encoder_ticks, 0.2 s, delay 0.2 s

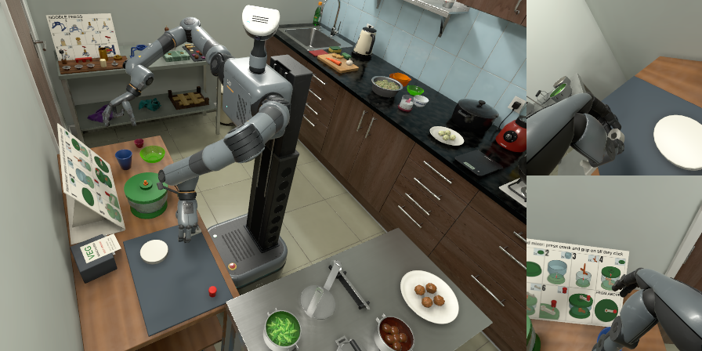R joints 23 103 -36 115 -100 27 -116, 529 -279 1053, 16 46 -88, 95 -32 0, 90, tips 17 -7 124, 28 100 125, 6 100 125, -13 40 66. L joints 95 62 -122 109 -117 76 -24, 472 285 912, 13 0 -99, -19 -98 -3, 15, tips 16 -32 122, 25 -63 124, 6 -64 124, -13 -42 57. Torso joints 732. Base. Camera 697 1022 1892, -45 -60 -66, -86 50 12
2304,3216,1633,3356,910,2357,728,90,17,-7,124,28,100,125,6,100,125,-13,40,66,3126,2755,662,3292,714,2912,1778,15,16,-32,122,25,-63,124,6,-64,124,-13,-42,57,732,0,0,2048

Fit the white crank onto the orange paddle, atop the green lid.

2305,3218,1634,3357,912,2357,728,90,17,-7,124,28,100,125,6,100,125,-13,40,66,3178,2712,660,3343,667,2881,1711,0,26,-78,94,23,-37,112,6,-39,110,-13,-41,57,731,0,0,2048
